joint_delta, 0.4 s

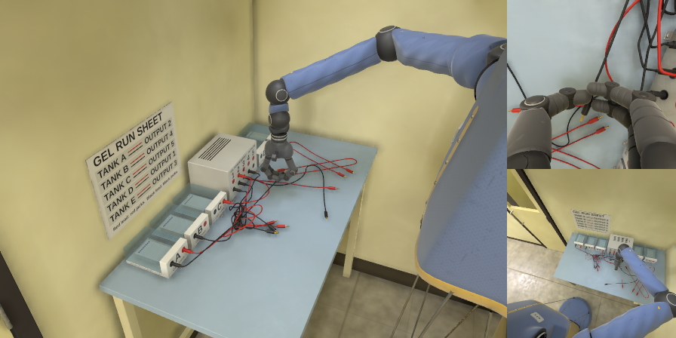R joints 78 49 -100 95 -72 -9 125, 746 -355 74, 0 0 -100, 98 18 0, 0, tips 0 -11 159, 15 2 158, -15 11 160. Torso joints 907. Base. Camera 136 843 1016, 43 -71 -55, -86 -51 -2

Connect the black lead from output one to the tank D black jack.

R503508496465508512457500t500505497i500498499m500495497 T501 B500500500
